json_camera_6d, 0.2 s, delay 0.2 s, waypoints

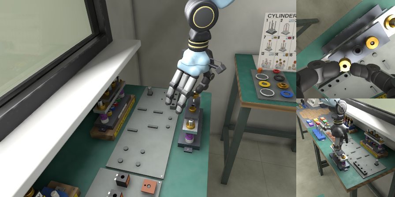R 169 -17 710, 8 79 60, -83 39 -40, 14, tips 0 -21 158, 30 99 175, 0 17 160, -30 96 176. Camera 561, -7 -80 -60
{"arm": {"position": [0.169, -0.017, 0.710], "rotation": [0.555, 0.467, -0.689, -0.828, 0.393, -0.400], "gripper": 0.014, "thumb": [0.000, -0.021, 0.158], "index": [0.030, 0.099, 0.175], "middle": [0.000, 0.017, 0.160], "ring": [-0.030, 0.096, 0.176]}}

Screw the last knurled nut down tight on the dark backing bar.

{"arm": {"position": [0.168, -0.016, 0.710], "rotation": [0.551, 0.466, -0.693, -0.830, 0.395, -0.395], "gripper": 0.000, "thumb": [0.000, -0.012, 0.153], "index": [0.030, 0.099, 0.175], "middle": [0.000, 0.003, 0.153], "ring": [-0.030, 0.095, 0.176]}}
